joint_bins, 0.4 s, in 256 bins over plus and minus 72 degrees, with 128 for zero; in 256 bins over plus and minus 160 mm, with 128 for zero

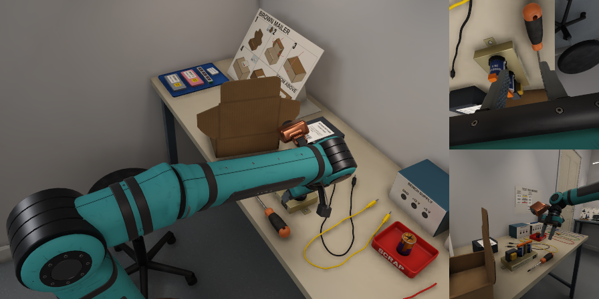R joints -25 -17 121 27 75 -92, 399 268 930, -16 41 -90, -94 -35 1, 46. Base. Camera 160 -434 1703, 6 76 -65, 100 -8 0

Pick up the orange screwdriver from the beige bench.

146 130 142 151 133 97 137 128 128 128
